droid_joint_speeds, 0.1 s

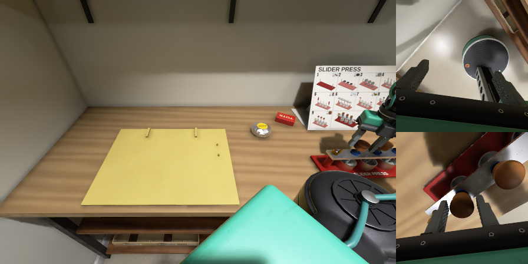R joints 87 139 -84 107 -87 92 -148, 88 -741 128, 1 0 -100, -90 -44 -1, 47. L joints 6 121 22 127 131 -92 42, 349 352 329, 0 0 -100, 0 -100 0, 110. Torso joints 621. Base. Head -37 42. Camera 117 -51 540, 60 -45 -66, -61 -80 0

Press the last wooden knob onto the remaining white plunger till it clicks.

[0.00, 0.00, 0.00, 0.00, 0.00, 0.00, 0.00, 0.57, 0.00, 0.00, 0.00, 0.00, 0.00, 0.00, 0.00, 0.00, 0.000, 0.000, 0.000, 0.00, 0.00, 0.00]
